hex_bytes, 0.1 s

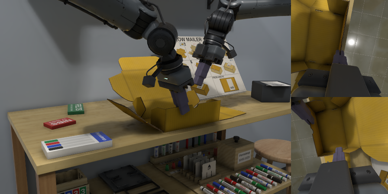R 175 138 907, -35 92 -15, -52 -6 85, 0. L 107 192 754, 30 93 22, 54 2 -84, 2. Base. Camera 254, 0 21 98, 100 0 0

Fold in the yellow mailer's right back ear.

7F78138038137FD807FED800800800800800800FFF800800800
